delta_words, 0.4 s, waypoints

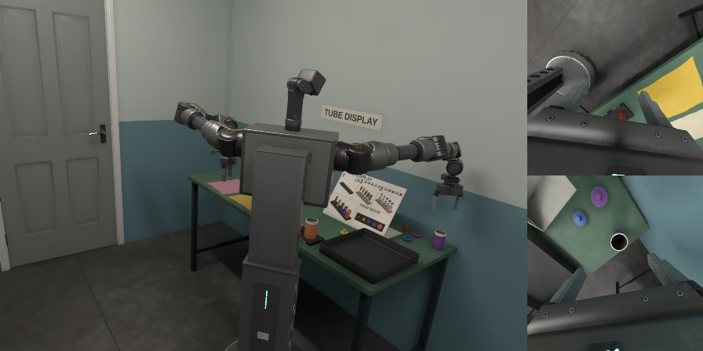R 932 609 1643, 0 100 0, 98 0 18, 110. L -156 605 1883, 0 100 0, 25 0 97, 88. Base. Camera 1636, 2 30 95, 100 -7 0

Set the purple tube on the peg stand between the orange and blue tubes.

R right 6 down 46 away 4 close 30 L right 0 B500500500
